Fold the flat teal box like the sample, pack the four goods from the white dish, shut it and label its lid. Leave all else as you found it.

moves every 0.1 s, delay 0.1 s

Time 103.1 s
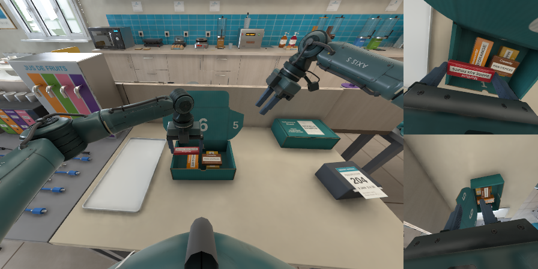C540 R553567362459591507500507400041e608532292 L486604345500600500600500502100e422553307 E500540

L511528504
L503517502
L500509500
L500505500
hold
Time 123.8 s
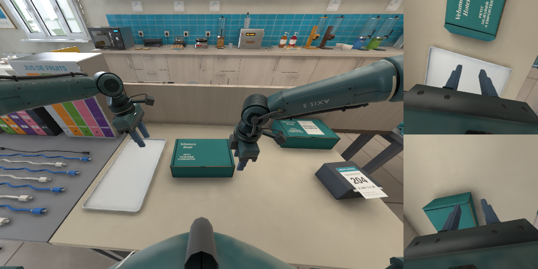C540 R535599326499600510500510400046e594511294 L447590345521598500499500400040e389527287 E500540

R548488489508498500500e554518459 L501500500500500500500
R547488489508499500500e550523454
R547488488508499500500e545527449
R548488488508499500500
R548489488508499500500
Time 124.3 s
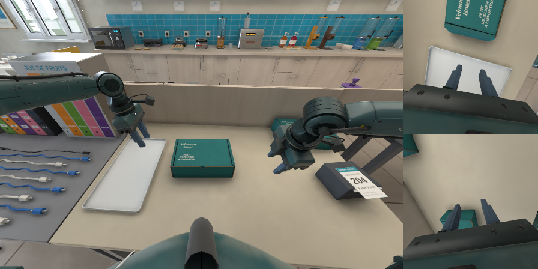C540 R561592319498597525503525403046e623522270 L447590345521598500499500400040e389527287 E500540

R548492487508499500500
R549496487508499500500
R549499487507499500500
R550501487507499500500
R549502486508499499500
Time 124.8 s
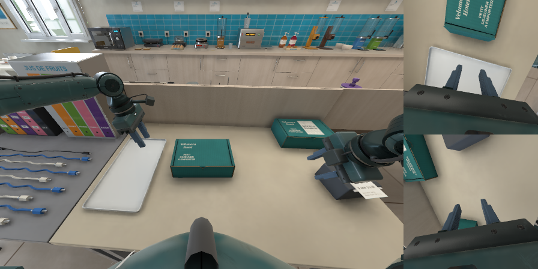C540 R587589312496592540505540408046e635544234 L447590345521598500499500400040e389527287 E500540

R549503486508499500500
R549503486508499500500
R548503485508499500500e478528458
R548503485508499500500e478525466
R548503486508498500500e480520474
